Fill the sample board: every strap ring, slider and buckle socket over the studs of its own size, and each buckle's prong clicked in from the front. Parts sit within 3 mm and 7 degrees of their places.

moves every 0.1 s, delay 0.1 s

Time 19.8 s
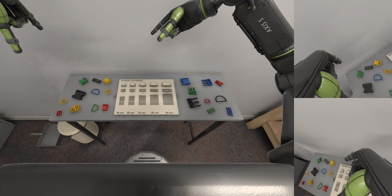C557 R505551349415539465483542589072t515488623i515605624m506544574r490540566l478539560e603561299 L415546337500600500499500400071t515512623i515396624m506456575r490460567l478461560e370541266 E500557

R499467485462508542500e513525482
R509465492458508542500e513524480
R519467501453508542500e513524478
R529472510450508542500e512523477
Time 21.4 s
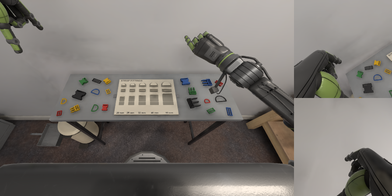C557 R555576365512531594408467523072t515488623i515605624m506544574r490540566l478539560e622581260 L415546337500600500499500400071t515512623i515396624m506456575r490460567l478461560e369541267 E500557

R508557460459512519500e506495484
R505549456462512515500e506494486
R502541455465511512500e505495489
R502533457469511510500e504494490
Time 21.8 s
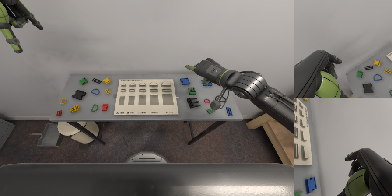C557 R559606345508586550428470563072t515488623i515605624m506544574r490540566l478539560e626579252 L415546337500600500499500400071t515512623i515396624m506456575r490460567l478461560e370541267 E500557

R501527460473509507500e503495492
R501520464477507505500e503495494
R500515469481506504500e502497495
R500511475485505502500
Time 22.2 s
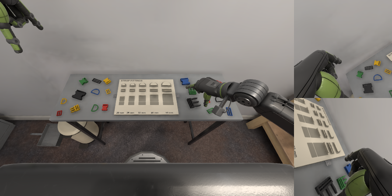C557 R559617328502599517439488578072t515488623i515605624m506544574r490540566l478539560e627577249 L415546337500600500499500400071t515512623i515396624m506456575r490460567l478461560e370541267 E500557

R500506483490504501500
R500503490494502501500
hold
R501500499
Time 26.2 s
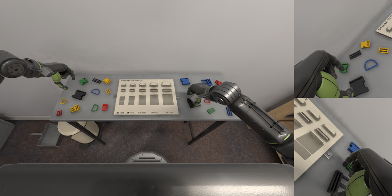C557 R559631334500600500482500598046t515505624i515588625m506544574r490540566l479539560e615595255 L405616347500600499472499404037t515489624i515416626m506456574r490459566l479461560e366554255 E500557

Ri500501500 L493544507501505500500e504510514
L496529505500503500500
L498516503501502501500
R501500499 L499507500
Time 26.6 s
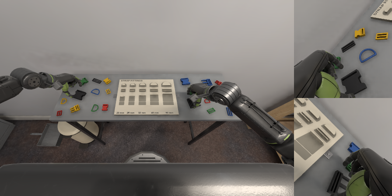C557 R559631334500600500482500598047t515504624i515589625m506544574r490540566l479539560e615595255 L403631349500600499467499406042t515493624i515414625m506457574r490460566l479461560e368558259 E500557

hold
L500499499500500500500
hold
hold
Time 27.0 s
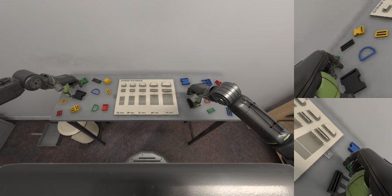C557 R559631334500600500482500598047t515504624i515589625m506544574r490540566l479539560e615596255 L402632349500600500466500406042t515493624i515414625m506457574r490460566l479461560e368558259 E500557

L501498499
hold
R501498499
hold
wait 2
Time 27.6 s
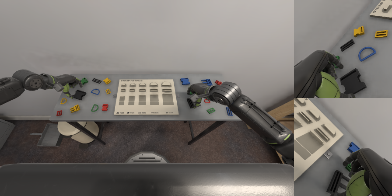C557 R559631334500600500482500598047t515504624i515589625m506544574r490540566l479539560e615595255 L403632349500600500467500406042t515493624i515414625m506457574r490460566l479461560e368558259 E500557

R508498499 L501502498
R518496499 L501505497500501500500
R533495498 L502509497
R545494498 L501512498
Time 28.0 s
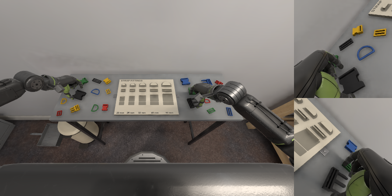C557 R567630334501600500482500598047t515504624i515589625m506544574r490540566l479539560e620590252 L403634348500600500466500406042t515493624i515414625m506457574r490460566l479461560e368559259 E500557

R552495498 L501511498
R550497499500501501500 L501507499t500495500i500506500
R537498499 L500503499
R523498500500500500500 Lt500495500i500506500
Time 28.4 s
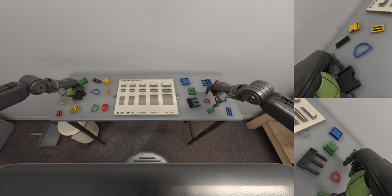C557 R585628334500600500482500598047t515504624i515589625m506544574r490540566l479539560e628576245 L403638348500600500466500406039t515490624i515417625m506457574r490460566l479461560e368560260 E500557

R510499500 Lt500496500i500505500
Lt500497500i500505500
R500499499 Lt500497500i500505500
Lt500501500i500501500
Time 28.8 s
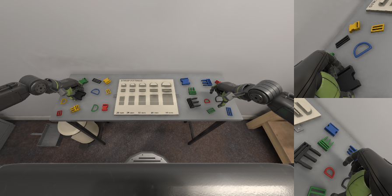C557 R589628334500600500482500598047t515504624i515589625m506544574r490540566l479539560e630570243 L403638348500600500466500406032t515486624i515423625m506457574r490460566l479461560e368560260 E500557

Lt501493499i501507499m500500499r500500499l500500499
L500498499t501485498i501514498m500500497r500500497l500500497
L500493499t501479496i502519496l501500497
L501487499t501481497m500500497r500500497
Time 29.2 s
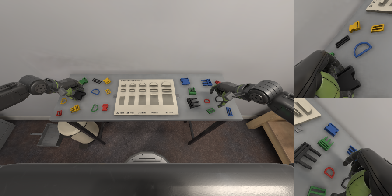C557 R589628334500600500482500598047t515504624i515589625m506544574r490540566l479539560e630570243 L403638348500600500466500406029t515484624i515424625m506456572r490460564l479461558e368560260 E500557

L507481499t501479497i502520496m500500497r500500497l501499497
L515478499500499500500m500500497
L528482498500498500500m500500497r500500497
L540488498500497500500i503521495m500500497r500500497l500500498
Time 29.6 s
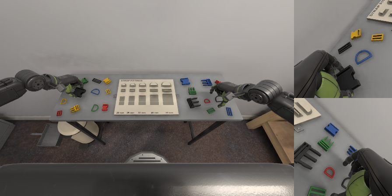C557 R589628334500600500482500598047t515504624i515589625m506544574r490540566l479539560e630570243 L409629348500600500467500406028t515483624i514424625m506456568r490460561l479460555e368558260 E500557

L553494498500496500500
L561498497500495500500t501481496m500500497r500499497l500500498e512513529
L564500496500495500500
L565499497500495501500
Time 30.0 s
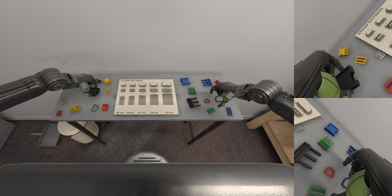C557 R589628334500600500482500598047t515504624i515589625m506544574r490540566l479539560e630570243 L434628347500600500474500404028t515483624i515425625m506456565r490459558l479460552e372563271 E500557

L565499497500495501500i502521496m500499498r500499499l500499499
L565499497500495500500
L565500497500495500500e541521543
L564500497500495500500r499499499l500499499e547519542
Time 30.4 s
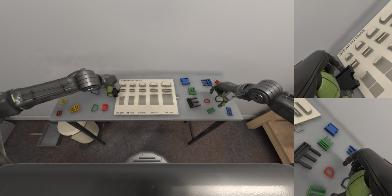C557 R589628334500600500482500598047t515504624i515589625m506544574r490540566l479539560e629570243 L460628345500600500480500402028t515483624i514425625m506455563r490458557l478459552e383572285 E500557

L564499497500495500500e553518539
L564499496500495500500e558517535
L564498497501495501500e562514530
L565499497501496501500e566512525
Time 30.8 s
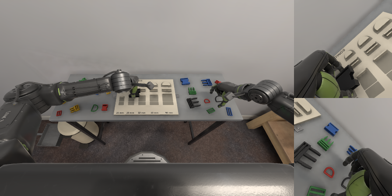C557 R589628334500600500482500598047t515504624i515589625m506544574r490540566l479539560e629570243 L492628344500600499489499401028t515483624i514425625m506455563r490458556l478458551e412581304 E500557

L564500497501496500500e566508519
L562500496500495500500e566506513
L554500497500496500500e559504506
L545500497501497499500e549501502
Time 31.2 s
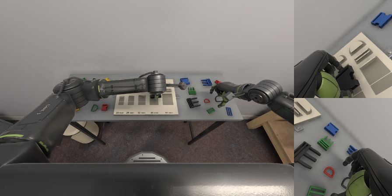C557 R589628334500600500482500598047t515504624i515589625m506544574r490540566l479539560e629570243 L518628342499600499496499400028t515483624i514425625m506455563r490458556l478458551e440584310 E500557

L531501498501497499500
L518500499
L507499499
hold
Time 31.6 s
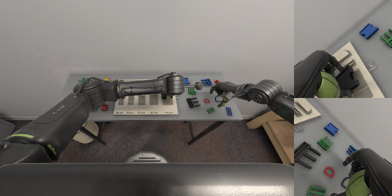C557 R588628334500600500482500598047t515504624i515589625m506544574r490540566l479539560e629570243 L528629342500600499499499400028t515483624i514425625m506455563r490458556l478458551e449584310 E500557

L499499499
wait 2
Lt500480496r500499500
R499499498
R498499498 L498498498
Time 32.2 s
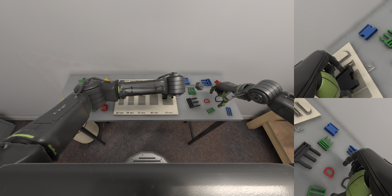C557 R589628334500600500482500598047t515504624i515589625m506544574r490540566l479539560e629570243 L528629342500600500499500400028t515483624i514425625m506455563r490457556l478458551e450584310 E500557

hold
hold
hold
L500499499501500503500e507494502
L502499499501500506500e514488504
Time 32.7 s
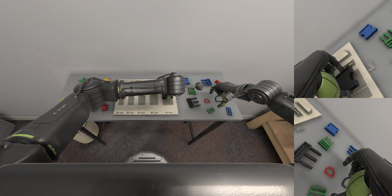C557 R588628333500600500482500598047t515504624i515589625m506544574r490540566l479539560e629570243 L528629341499600500499500400028t514483624i514424625m506455563r490457556l478458551e450583310 E500557

L504499499502499510500e521485504
L505500499502499512500e526486502
L504500499502500511500
L502500499502500508500
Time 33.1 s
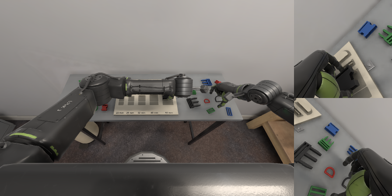C557 R588628333500600500482500598047t515504624i515589625m506544574r490540566l479539560e629570243 L530629341484599502499502400028t514483624i514424625m506455563r490457556l478458551e459578311 E500557

L501500499501500504500
L500499499
hold
hold
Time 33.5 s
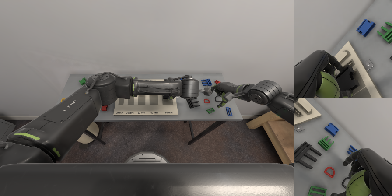C557 R588628333500600500482500598047t515504624i515589625m506544574r490540566l479539560e629570243 L530629341479598503499503400028t514483624i514424625m506455563r490457556l478458551e462578311 E500557

L499499499
L499500499
L499501498
L499502498
L499502499
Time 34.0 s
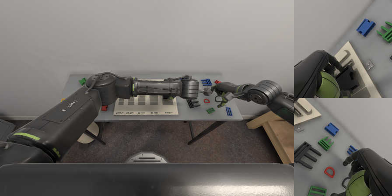C557 R588628334500600500482500598047t515504624i515589625m506544574r490540566l479539560e629570243 L530630341479598503499503400028t514483624i514424625m506455563r490457556l478458551e461578311 E500557

L499502499
L500502499
L500503499
L499503499
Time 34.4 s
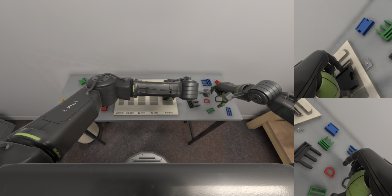C557 R588628333500600500482500598047t515504624i515589625m506544574r490540566l479539560e629570243 L530631341479598503499503400028t514483624i514424625m506455563r490457556l478458551e462579310 E500557

L499503499
hold
hold
hold
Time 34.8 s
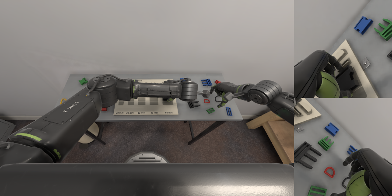C557 R588628333500600500482500598047t515504624i515589625m506544574r490540566l479539560e629570243 L530633341479598503499503400028t514483624i514424625m506455563r490457556l478458551e462579310 E500557

L499502499
L499506499t501486498i502516497
L499505499t501495499i501506499
Lt500501500i500499500
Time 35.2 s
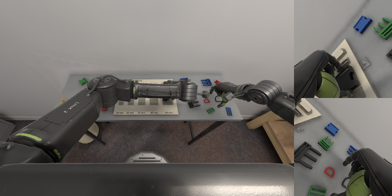C557 R588628333500600500482500598047t515504624i515589625m506544574r490540566l479539560e629570243 L530634341479598503499503400028t514483624i514424625m506455563r490457556l478458551e462580310 E500557

Lt500503500i500497500
Lt500505500i500495500
L499496499t501506500i501494500m500501505r500502503l500502504
L498491499i501496500m500502507r500501503l500501503
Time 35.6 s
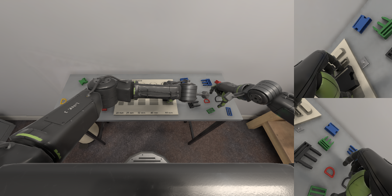C557 R588628334500600500482500598047t515504624i515589625m506544574r490540566l479539560e629570243 L530635341479598503499503400034t514487624i514420625m506455563r490457556l478458551e462580310 E500557

L495486499500500499500t501501500m500501509r500502506l501502506
L490483498t501495500i500505500m500500507r500501508l501501506
L477486495500500498500t501493500r500501506
L463492493500500497500t500495500e462498507
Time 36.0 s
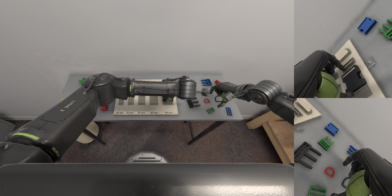C557 R588628334500600500482500598047t515504624i515589625m506544574r490540566l479539560e628570243 L525629340481598504499503400032t515486624i515421625m506457573r490459565l479461559e455579312 E500557

L447497491499500497500t500493500i500506500
L435499488499500496500t500501500i500501500
L429500486499500495500t500501500i500499500e424501490
L427500486498500495500e422496482
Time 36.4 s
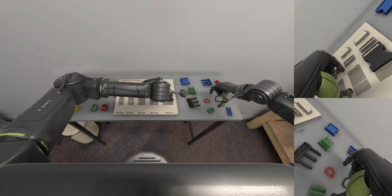C557 R588628333500600500482500598047t515504624i515589625m506544574r490540566l479539560e629570243 L503628337486599503499503400027t515483624i515424625m506457574r490459566l479461559e436579312 E500557

L427500487498500495500i500499500e422494472
L426501487499499495500e422490462
L427501486499499495500e425484453
L430502486499500495500e431480445
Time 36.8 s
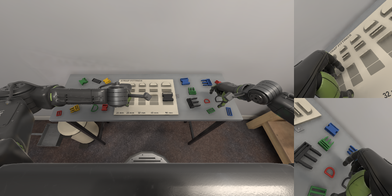C557 R589628334500600500482500598047t515504624i515589625m506544574r490540566l479539560e629570243 L468629331495600502499502400030t515484624i515422625m506457574r490459566l479461559e393575295 E500557

L437504488499500495500e444479444
L447506490499500496500e459479450
L463505493499499497500e475485464
L478502496
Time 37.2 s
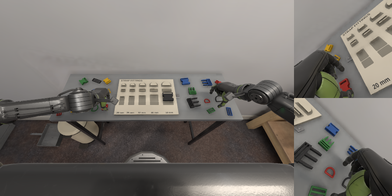C557 R589628334500600500482500598047t515504624i515589625m506544574r490540566l479539560e630570243 L446631328501600501499501400030t515484624i515422625m506457574r490459566l479461559e375566274 E500557

L490501498
L497500500500500500500
hold
hold
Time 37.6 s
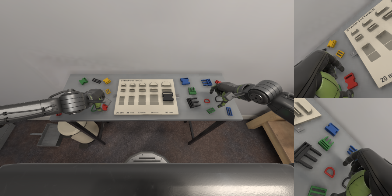C557 R589628334500600500482500598047t515504624i515589625m506544574r490540566l479539560e629570243 L443632328501600500500500400030t515484624i515422625m506457574r490459566l479461559e373565272 E500557

hold
hold
R493499499 L499502500
R483499499 L499505501500501500500
R468500499 L500510501
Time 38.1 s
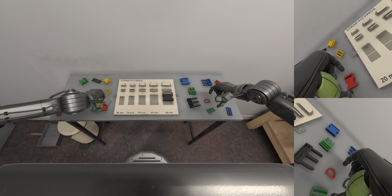C557 R586628334500600500482500598047t515504624i515589625m506544574r490540566l479539560e628573244 L443633328501600500499500400030t515484624i515422625m506457574r490459566l479461559e373566272 E500557

R454501498 L500513500
R448503498 L499511499
R451504498 L499507499t500495500i500505500
R463504498 L500503499
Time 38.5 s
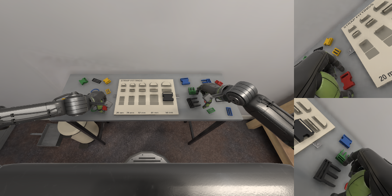C557 R567630333500600500482500598047t515504624i515589625m506544574r490540566l479539560e622587249 L443637328501600500499500400030t515484624i515422625m506457574r490459566l479461559e374568272 E500557

R477502498 Li500505500
R490500499 Lt500496500i500506500
R498500499
Lt500497500i500506500
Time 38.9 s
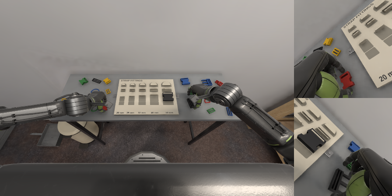C557 R559631333500600500482500598047t515504624i515589625m506544574r490540566l479539560e616595254 L444638328501600501499501400021t515478624i515427626m506457574r490459566l479461559e374568272 E500557

Lt500497500i500507499
R500499499 Lt500497500
Lt500501500i501503499
L499495499t500493498i501509498m500500499r500500499l500500499
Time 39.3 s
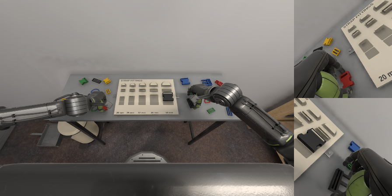C557 R559631333500600500482500598047t515504624i515589625m506544574r490540566l479539560e616595254 L444638328501600501499501400019t515477624i515430625m506457574r490459566l479461559e374568272 E500557

L500489499t501485496i502516496m500500497r500500497l500500497
L505481502t502479495i503519495l501500497
L512478506i503519495m500500497r500500497
L524482513m500500497r500500497l501499498
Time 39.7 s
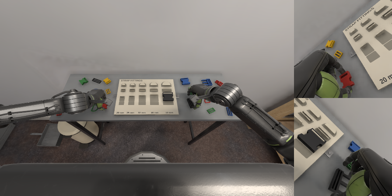C557 R559631333500600500482500598047t515504624i515589625m506544574r490540566l479539560e616595254 L445632329501600500499500400017t515476624i516432625m506457571r490459563l479461557e374567273 E500557

L534490518m500500497l501499498e524508536
L537498521500500501500m500500497r500500497l500500498e529510539
L536503520m500500497l500500498e530511535
L527504514m500500497r500499497l500500498
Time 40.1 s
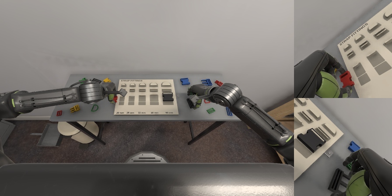C557 R559631333500600500482500598047t515504624i515589625m506544574r490540566l479539560e616595254 L461630338501600500499500400017t515476624i516432625m506457567r490460559l479460554e386571289 E500557

L516502508
L507500503m500499498r500499498l500499498
hold
hold
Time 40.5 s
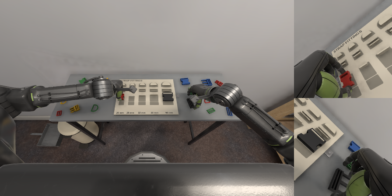C557 R559631333500600500482500598047t515504624i515589625m506544574r490540566l479539560e616595254 L466630340501600500499500400017t515476624i516432625m506456564r490459557l478459552e390573293 E500557

L498500500m500499499r500499499l500499499
L498501500501500499500
hold
L499501499
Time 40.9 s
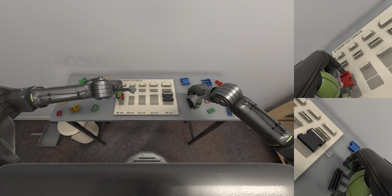C557 R559631333500600500482500598047t515504624i515589625m506544574r490540566l479539560e616595254 L465631340501600501499501400017t515476624i516432625m506455563r490458556l478458551e390573293 E500557

L499501499
L499502499
L500503499
L500503499
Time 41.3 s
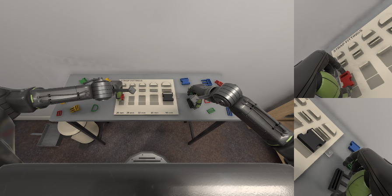C557 R559631333500600500482500598047t515504624i515589625m506544574r490540566l479539560e616595254 L465632340501600501499501400017t515476624i516432625m506455563r490458556l478458551e390574292 E500557

L500503499
L500503499
L500502499
hold
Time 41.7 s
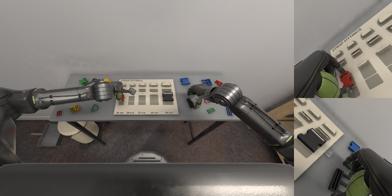C557 R559631333500600500482500598047t515504624i515589625m506544574r490540566l479539560e616595254 L465634340501600501499501400017t515476624i516432625m506455563r490458556l478458551e390574292 E500557

hold
hold
R500502500501500499500 L499501499t503482495i502518495r499499499
R501505500 L499502499t502487497i501513497
R501509500 L500502500t500495499i500505499r500499500
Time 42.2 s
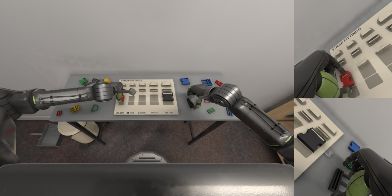C557 R559632333501600500482500598047t515504624i515589625m506544574r490540566l479539560e616595254 L465634340501600501499501400018t516476624i515432625m506455563r490457556l478458551e390575292 E500557

R500512500 L500501500t499501500i500499500r501501501
R500510500 Lt499503500i501497500
R500506499t500506500i500495500 Lt500503500i501496500
L499495499
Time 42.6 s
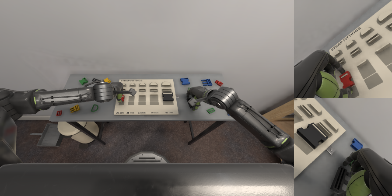C557 R559637333501600500482500598046t515505624i515588625m506544574r490540566l479539560e615597252 L465635340501600501499501400022t515479624i516429625m506455563r491458557l478458551e390575292 E500557

R499500499t500506500i500495500 L499491499t500501500
Rt500505500i500495500 L497486500500501500500m500501504r500501502l500501503
Rt500505500i500495500 L492484503500503500500t500506500i500494500m500500506r499501506
R500499499i500495500 L481486509500507500500t499508500i499492500m500500506l501502506
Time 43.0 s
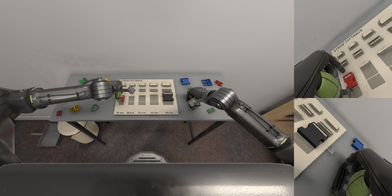C557 R559637333501600500482500598037t515511624i515583625m506544574r490540566l479539560e615597252 L464631341501600501498501400024t515480624i516427625m506456565r491459558l478459552e389573292 E500557

Rt500502500 L468492516500512500500m500500506
Rt500509500i500490500m500500498r500501498l500501498 L454497522500517500500m500501505r500500502l500500503e472477473
R499498499t500516498i501484498m500500497r500500497l501500497 L445498527500521499500t500501500m500501504r500500502l500500502e475475473
R500495499t501518498i502483498m500500497l501500497 L446498527500520499500r500500502l500500502e482478479
